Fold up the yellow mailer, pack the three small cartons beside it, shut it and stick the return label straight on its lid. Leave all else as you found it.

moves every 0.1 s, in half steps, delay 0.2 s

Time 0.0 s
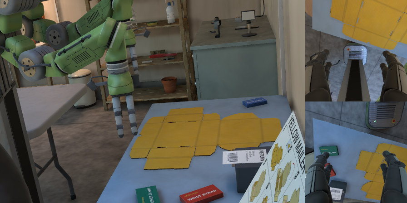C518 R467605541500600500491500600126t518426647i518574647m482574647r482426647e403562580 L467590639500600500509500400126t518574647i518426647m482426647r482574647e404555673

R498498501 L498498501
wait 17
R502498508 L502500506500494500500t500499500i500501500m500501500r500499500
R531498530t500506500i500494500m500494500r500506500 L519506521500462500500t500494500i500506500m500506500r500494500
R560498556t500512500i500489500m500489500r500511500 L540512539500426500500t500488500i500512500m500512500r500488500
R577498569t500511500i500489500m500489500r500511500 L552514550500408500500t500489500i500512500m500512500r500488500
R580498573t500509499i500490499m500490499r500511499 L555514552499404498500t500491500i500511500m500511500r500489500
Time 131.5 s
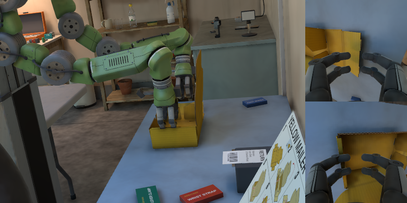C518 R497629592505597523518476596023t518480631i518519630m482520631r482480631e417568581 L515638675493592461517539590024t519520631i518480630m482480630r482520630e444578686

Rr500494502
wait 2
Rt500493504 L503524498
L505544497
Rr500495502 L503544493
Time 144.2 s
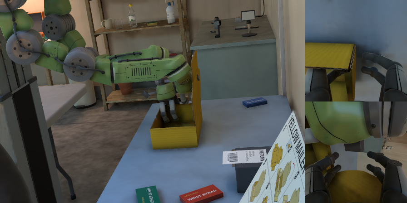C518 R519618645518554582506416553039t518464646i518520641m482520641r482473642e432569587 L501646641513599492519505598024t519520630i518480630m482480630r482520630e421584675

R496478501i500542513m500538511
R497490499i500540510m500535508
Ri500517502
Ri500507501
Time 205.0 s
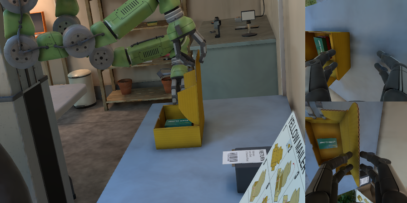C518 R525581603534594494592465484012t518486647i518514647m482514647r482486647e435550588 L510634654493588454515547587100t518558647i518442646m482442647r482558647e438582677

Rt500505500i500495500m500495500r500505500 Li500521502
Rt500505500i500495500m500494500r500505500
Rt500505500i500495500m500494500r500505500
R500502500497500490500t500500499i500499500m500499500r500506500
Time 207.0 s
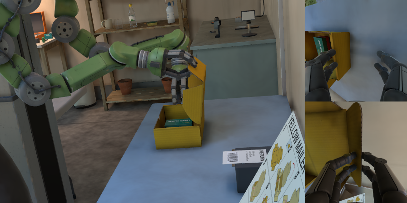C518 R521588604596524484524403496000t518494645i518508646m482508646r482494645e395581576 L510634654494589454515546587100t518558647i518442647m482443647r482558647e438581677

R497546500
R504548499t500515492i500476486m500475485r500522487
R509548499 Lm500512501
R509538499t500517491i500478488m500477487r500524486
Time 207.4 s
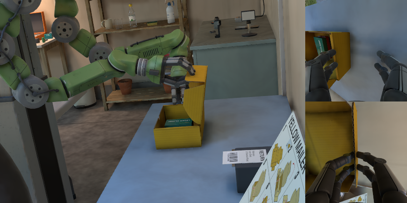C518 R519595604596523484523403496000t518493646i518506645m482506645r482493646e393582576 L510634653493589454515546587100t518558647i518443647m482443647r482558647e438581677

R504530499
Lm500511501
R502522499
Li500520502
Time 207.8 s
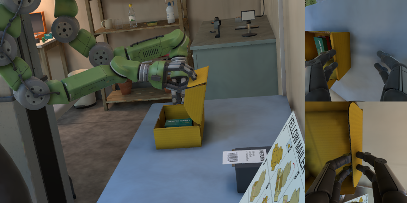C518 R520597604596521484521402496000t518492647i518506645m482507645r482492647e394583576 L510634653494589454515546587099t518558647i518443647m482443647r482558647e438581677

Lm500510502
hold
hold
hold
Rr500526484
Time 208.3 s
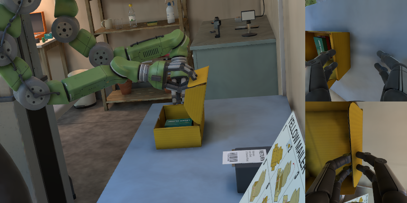C518 R521597604596521484521402496000t518492647i518506645m482507645r482492647e394583576 L510634654494589454515546587100t518558647i518442647m482442647r482558647e438581677

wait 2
R497510500t500509496i500488495m500488495r500514494 Lm500510501
R493496500t500499500i500499500m500499500r500500501
R493486500502500513500i500501500m500501500r500499500
R493476500504500519500t500498500i500502500m500502500r500499499
R493470500504500527500t500498500i500503500m500503500r500498499 Li500521501
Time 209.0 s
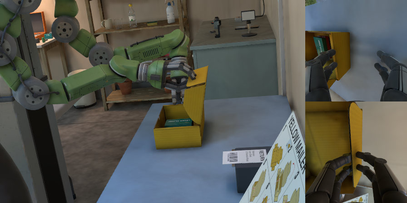C518 R519596604596523484523403496000t518491647i518507645m482507645r482491648e393582575 L510634654493589454515546587101t518558647i518441647m482442647r482558647e438581677

R494470499504500529500t500497500i500503500m500503500r500497500
R493466500504500534500t500492500i500510501m500509501r500491500
R488462504507500537500t500488500i500515501m500515501r500487500
R480458507509500543500t500484500i500519501m500519501r500483500
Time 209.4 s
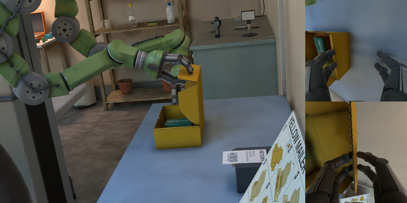C518 R517590604590541485540409494006t518488647i518510645m482510645r482489647e395578577 L510634654493589454515546587100t518558647i518442646m482442647r482558647e438581677

R479454505508500549500t500487500r500486500
R491446501509500557500t500492499
R509442499511502563500
R531446495510502562500e638420542
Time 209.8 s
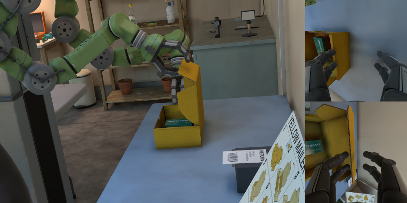C518 R512582605573567488566426489042t518471647i518529646m482529647r482472647e406569582 L510634654493589454515546587100t518558647i518442646m482442647r482558647e438581677

R547456494509500560500i500501500m500501500e641412532 Li500521502
R561476489508500556500 Le492510496
R565502488508500553500
R558522488507500544500 Li500522502
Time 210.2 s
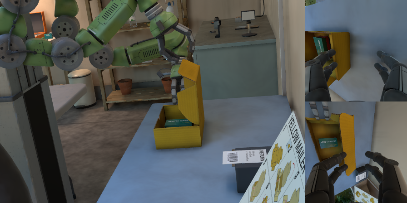C518 R518572605538592494591461485046t518469646i518531646m482531647r482469647e434551589 L510634654493589454515546587100t518558647i518442646m482442646r482558647e438580677

R534510493506500525500e556446499 Le492506496
hold
hold
Li500524502m500512502
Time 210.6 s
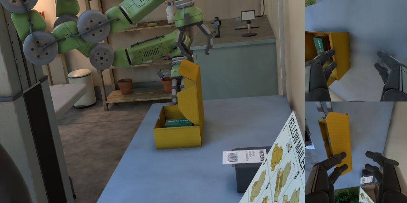C518 R527575603513599497598487484046t518469646i518531646m482531647r482469647e448539589 L511634654493589454516547587102t518558647i518440646m482441646r482558647e438582677

hold
R503502500
hold
Li500524501m500512502
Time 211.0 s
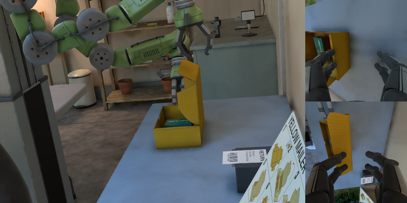C518 R526575603514599498598486484046t518469646i518531646m482531647r482469647e448540589 L510634654493589454515546587101t518558647i518441646m482441646r482558647e438582677

R496508501 Li500525501
R481534501
R468554503501500502500 Lm500512502
R463552507501500509500
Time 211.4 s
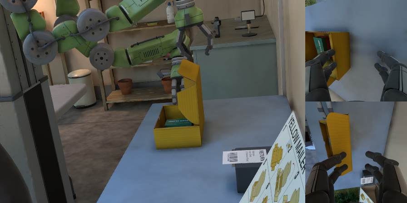C518 R525578603514599498598486484046t518469646i518531646m482531647r482469647e446542589 L510634654493589454515546587101t518558647i518441646m482442646r482558647e438582677

R460540506502500513500 Lm500512502
R450534509 Li500525501
R437540511501500504500e448534496
R429554511e439552494 Le492502496
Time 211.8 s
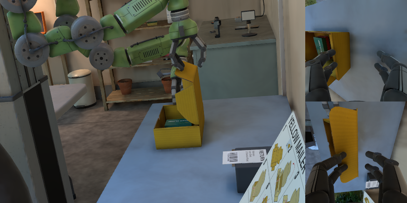C518 R518586604508600499598492484046t518469646i518531646m482531647r482469647e439546588 L510634654493589454515546587101t518558647i518441646m482442647r482558647e438582677

R434570510500500500500r500498500e435560492 Le492498496
R445578510499500491500
R459582507497500485500r500498500
R473576504497500478500 Li500525502
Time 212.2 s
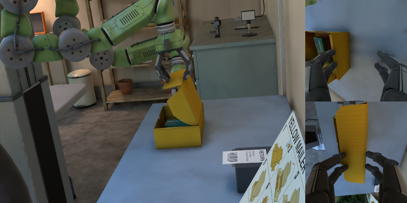C518 R504597607509600499598491484046t518469646i518531646m482531647r482469646e425558587 L510634654493588454515547587100t518558647i518442646m482442647r482558647e438581677

R484570502495500476500m500499500
R493562500496500481500t500499500r500499500
R499552498498500484500t500505500i500493499m500493499r500507499
R500542500497500482500t500507499i500491498m500491498r500510498
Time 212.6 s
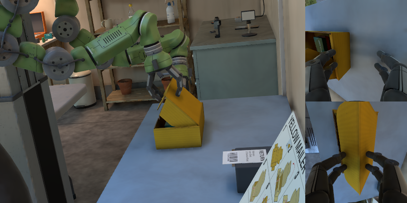C518 R498613607525597496595475485048t518467646i518532646m482532647r482467647e413568584 L510634654494589454515547587100t518558647i518442647m482443647r482558647e438581677

R496536501497500478500t500508499i500493499
R488534501496500473500m500495500
R484532502496500473500t500505499i500497500m500496500
R482526503496500481500i500496500r500505499 Lm500510501
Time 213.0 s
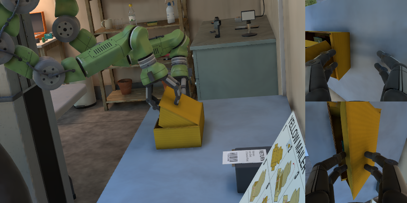C518 R497618608537593494591462485041t518470646i518527645m482527645r482470646e403573581 L510634654493589454515547587100t518558647i518442647m482443647r482558647e438581677

R482518503498500494500i500495499m500494499
R478512503503500518500t500502499i500495499m500495499r500501500
R476512505507500537500t500501499i500497499m500496499r500500501
R485512503507500544500t500499500i500499500m500498500r500499501 Li500524501
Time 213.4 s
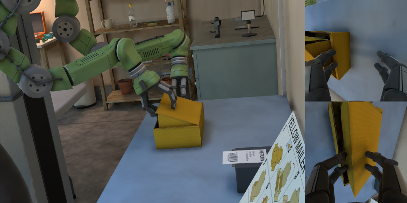C518 R493622608546588492587453486042t518472646i518529646m482529646r482472646e397574578 L510634654493588454515547587100t518558647i518442647m482443647r482558647e438581677

R496514501506500543500t500496501i500504501m500503501r500497501
R500514500507500537500m500504501
R502516499505500531500i500504501
R502516499504500519500i500502500
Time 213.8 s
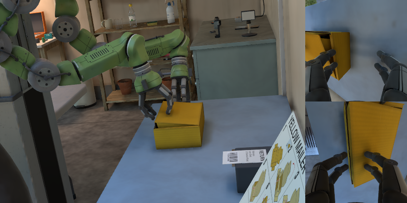C518 R489625609519598497597481484043t518470646i518529646m482529646r482470647e408571583 L510634654493589454515547587100t518558647i518442647m482442647r482558647e438581677

R502514499501500509500i500501500m500502500 Lm500509501
R500510500i500499500
R501498502i500499500
R501470502501500502500
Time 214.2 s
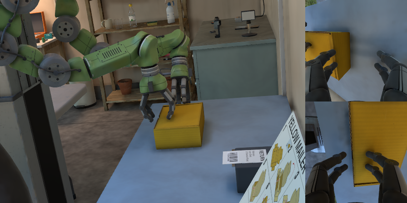C518 R489628609507600499598492484047t518469646i518532646m482532646r482469647e412570584 L510634654493588454515547587100t518558647i518442647m482442647r482558647e438581677

R503450500m500499500
R503464498
R502490499
hold
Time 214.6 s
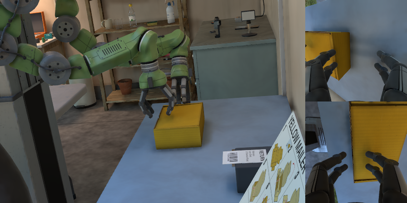C518 R489621609507600499598493484046t518469646i518531647m482532647r482469647e413567584 L510634654493588454515547587100t518558647i518442647m482442647r482558647e438581677

hold
hold
R516484457t500504500i500496500m500496500r500504500 L498490501512508496500t500496500i500514501m500508501r500496500
R531468416500500503500t500509500i500491500m500490500r500510500 L504464499513518493500t500495500i500508500m500506500r500495500
R539460396t500503499i500495499m500495499r500506499 L512458489512534486500m500504500r500495500
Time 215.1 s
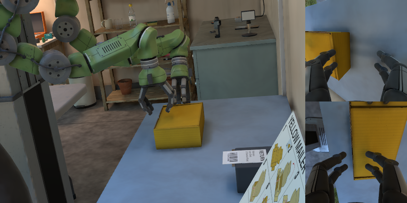C518 R489621608507600499599493484046t518469646i518531647m482531647r482469647e413567584 L510634654493589454515546587099t518558647i518443647m482443647r482558647e439581677

R538462394500500500500t500514496i500478493m500478493r500522493 L515466480512548482500t500497500r500495500
R542466394499500496500t500503500i500497500m500497500r500503500 L514474475510556480500t500498500
R544472397498500494500i500499501m500498501r500500501 L514476475509558481500t500497500
R547474397497500492500t500501501i500498501m500497501r500502501 L516478474509556481500t500496500i500507500m500507500r500493500
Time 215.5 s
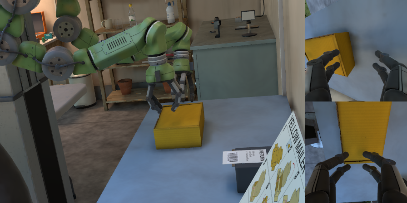C518 R498613587506600500599494484020t518480644i518516644m482517644r482484644e419564580 L513627651491593463543537582086t518553647i518450647m482449647r482552647e443579675

R550476398497500492500t500516494i500477490m500477490r500523490 L517480473507556483500t500498500i500499500m500501500r500499500
R552476397497500492500t500502500i500498500m500497500r500503500 L516480474506556481500i500499500
R550476398496500491500t500496502i500508503m500509503r500491503 L516480474506556481500
R549474396496502483500 L516478474506556481500
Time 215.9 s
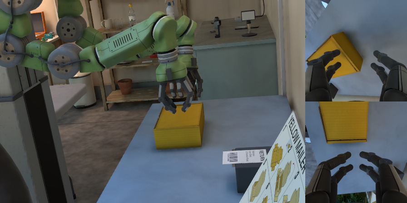C518 R508608566510599499598490484002t518488643i518506641m482507642r482494642e428562575 L517622646490596473577525559081t518550647i518452647m482452647r482548647e448577672

R546474399494504477500 L516478474507554483500
R546474399493504473500 L514480475507554483500
R546474399492504471500 L514478475506556481500
R546474399492504469500 L514478475506556481500
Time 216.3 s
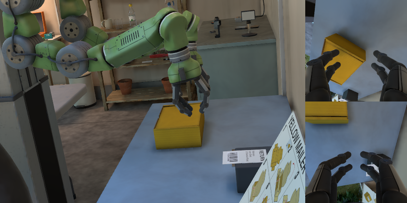C518 R520602541524597496596476483023t518481646i518519646m482520646r482480647e435561568 L521618640494598482598509519083t518550647i518451647m482451647r482549647e452577669

R543474405494504470500 L515480477507552483500
R526484440495504479500 L510488486505532489500
R509492479
hold
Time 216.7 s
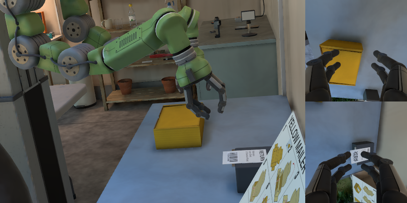C518 R529598523540591492589459481023t518480647i518520646m482520647r482480647e437562561 L525614636500599488599498485083t518550647i518451647m482451647r482549647e455577665

R498496504 L497498502499500498500
hold
hold
L498500501
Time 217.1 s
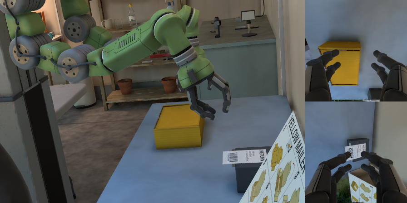C518 R529597523541591492589458481023t518480647i518520646m482520647r482480647e437562561 L525614636501599487599497484083t518550647i518451647m482451647r482549647e454577665

hold
hold
hold
R495498503
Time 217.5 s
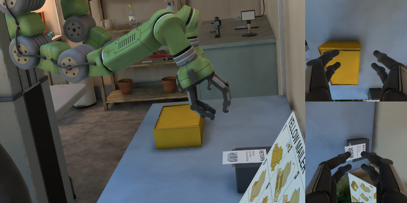C518 R529597523541591491589458481023t518480647i518520646m482520647r482480647e437562561 L525614636501599487599497484083t518550647i518451647m482451647r482549647e454577666

R496498505 L497498502
hold
R498496501
hold
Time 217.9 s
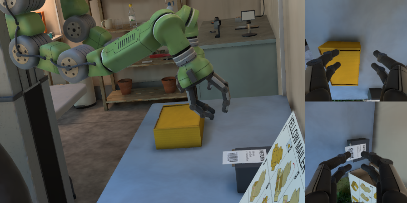C518 R529597523542591491589458481023t518480647i518520646m482520647r482480647e436562561 L524614636501599487599497484083t518550647i518451647m482451647r482549647e454577666

hold
R482530496497498478500
R466562490491496457500
R454580486489494447500
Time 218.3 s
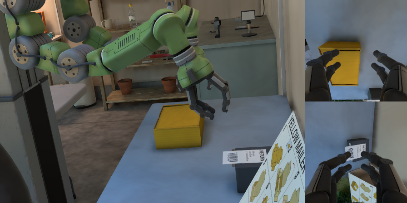C518 R529599523546588491586453482023t518480647i518520646m482520647r482480647e433565562 L525614636501599487599497484083t518550647i518451647m482451647r482549647e454577666

R458574486488494442500
R469578488488496442500
R485578489490500445500
R503580488492502454500
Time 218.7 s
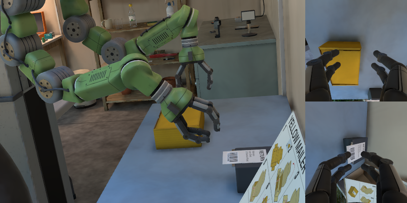C518 R522614520576563488562423490023t518480647i518520646m482520647r482480647e411581571 L524614636501599487599497484083t518550647i518451647m482451647r482549647e454577666

R518574487493502466500
R522548489
R523518494498502494500
R525502497 L497498502
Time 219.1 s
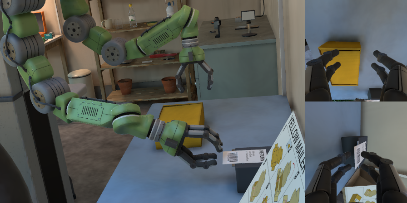C518 R526628517589543485542410493023t518480647i518520646m482520647r482480647e409587572 L525614636501599487599497484083t518550647i518451647m482451647r482549647e454577666

R523500498
R516498498
hold
hold
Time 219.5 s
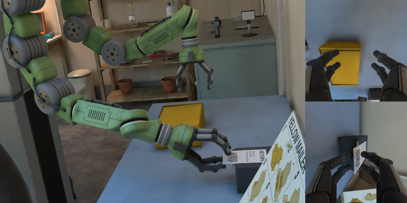C518 R530628516589542485542409493023t518480647i518520646m482520647r482480647e413587570 L524614636501599487599497484083t518550647i518451647m482451647r482549647e454577666

hold
Rt500503500i500498500m500497500r500503500
Rt500505500i500495500m500495500r500505500
Rt500505500r500505500
Rt500505500i500495500m500495500r500505500
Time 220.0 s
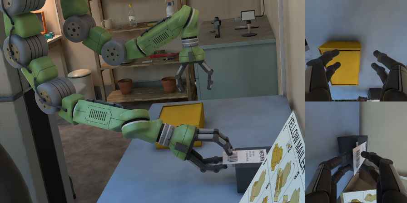C518 R530628516589542485542409493021t518482647i518519646m482519647r482481647e413587570 L524614636501599487599497484083t518550647i518451647m482451647r482549647e454577666

Rt500505500i500495500m500495500r500505500
Rt500505500i500495500m500495500r500505500
Rt500505500i500495500m500495500r500505500
Rt500505500i500495500m500495500r500505500
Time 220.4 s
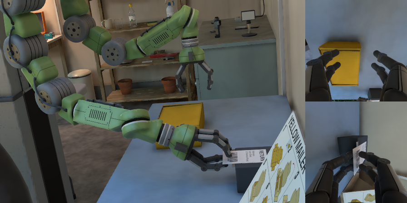C518 R530628516589542485542409493007t518489647i518512647m482512647r482488647e413587570 L524614636501599487599497484083t518550647i518451647m482451647r482549647e454577666

Rt500505500i500495500m500495500r500505500
Ri500495500m500495500r500506500
Rt500503499i500495498m500495498r500505498
Rt500509495i500487493m500487493r500512493
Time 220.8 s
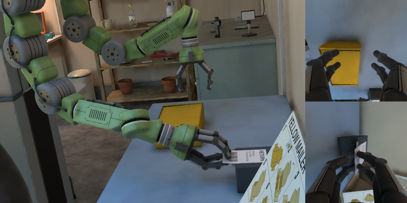C518 R530628516589542485542409493000t518493647i518508647m482508647r482492647e413587570 L524614636501599487599497484083t518550647i518451647m482451647r482549647e454577666

Rt500515491i500479488m500479488r500520488
Rt500515491i500478487m500479487r500520488
Rt500514492i500479488m500479488r500519489
Rm500480489
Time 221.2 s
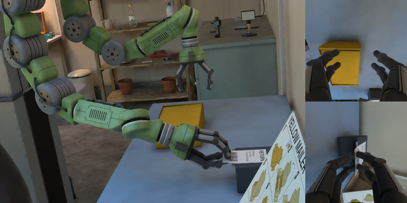C518 R531628516589542485542409493000t518495646i518506646m482506646r482495645e413586570 L524614636501599487599497484083t518550647i518451647m482451647r482549647e454577666

hold
hold
R492492503
R488486504
R485482503
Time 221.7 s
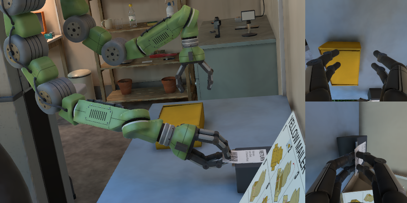C518 R530627516589542485542409493000t518495646i518506646m482506646r482495645e413586570 L525614636501599487599497484083t518550647i518451647m482451647r482549647e454577666

R490478503
R494470502
R497460502r500517491
R504432509503500510500e506490501
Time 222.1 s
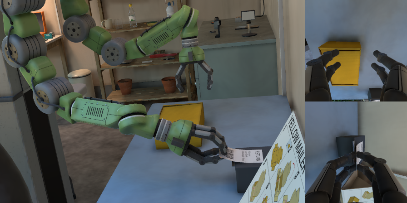C518 R528623517589542485542409493000t518496645i518506646m482506646r482495645e411586571 L524614636501599487599497484083t518550647i518451647m482451647r482549647e454577666

R511408522502500520500
R506420553503500518500
R494454585503500510500
R483484608501498504500
